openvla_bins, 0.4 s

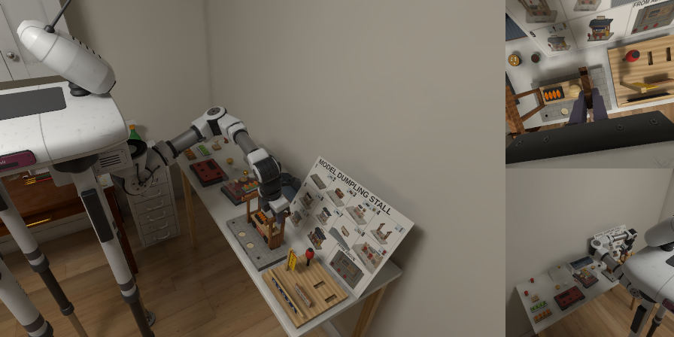R 86 169 994, 21 74 64, 50 49 -72, 11. Base. Camera 862, 1 -83 -56

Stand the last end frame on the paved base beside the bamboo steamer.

128 134 132 128 128 128 0 128 128 128
